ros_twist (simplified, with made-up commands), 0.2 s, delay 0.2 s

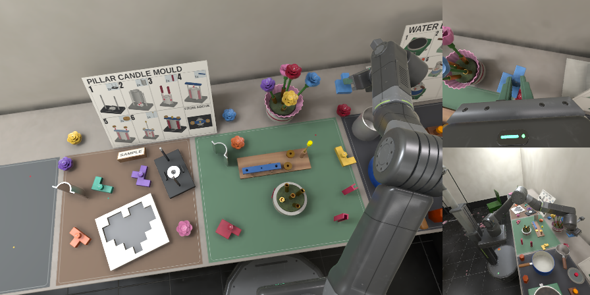R 769 -293 963, 50 17 -85, 29 -96 -2, 17. Base. Camera 276 182 1775, 36 -1 -93, -14 -99 -4

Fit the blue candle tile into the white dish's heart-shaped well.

twist: {linear: {x: -0.162, y: 0.173, z: 0.055}, angular: {x: 0.14, y: -0.30, z: -0.24}}
gripper: {position: 0.000}
cmd_vel: {linear: {x: 0.000, y: 0.000}, angular: {z: 0.00}}
